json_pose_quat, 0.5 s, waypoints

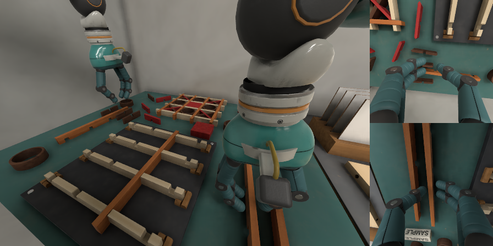R 331 -68 853, -2 -13 -99, 17 98 -13, 19, tips 0 -18 146, 12 17 147, -12 17 147. L 571 299 921, 7 -1 -100, -97 24 -7, 20, tips 0 19 145, 12 -18 147, -12 -18 147. Base. Head 10 30. Camera 197 15 1059, 85 15 -50, 17 -99 0
{"right": {"position": [0.331, -0.068, 0.853], "rotation": [0.006, -0.088, -0.994, 0.064], "gripper": 0.019, "thumb": [0.000, -0.018, 0.146], "index": [0.012, 0.017, 0.147], "middle": [-0.012, 0.017, 0.147]}, "left": {"position": [0.571, 0.299, 0.921], "rotation": [0.027, -0.617, 0.786, -0.026], "gripper": 0.020, "thumb": [0.000, 0.019, 0.145], "index": [0.012, -0.018, 0.147], "middle": [-0.012, -0.018, 0.147]}, "base": [0.000, 0.000, 0.000], "head": [0.170, 0.525]}

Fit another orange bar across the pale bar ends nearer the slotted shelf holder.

{"right": {"position": [0.331, -0.068, 0.845], "rotation": [0.006, -0.088, -0.994, 0.063], "gripper": 0.009, "thumb": [0.000, -0.013, 0.146], "index": [0.012, 0.011, 0.147], "middle": [-0.012, 0.011, 0.147]}, "left": {"gripper": 0.021, "thumb": [0.000, 0.018, 0.145], "index": [0.012, -0.019, 0.146], "middle": [-0.012, -0.019, 0.146]}}
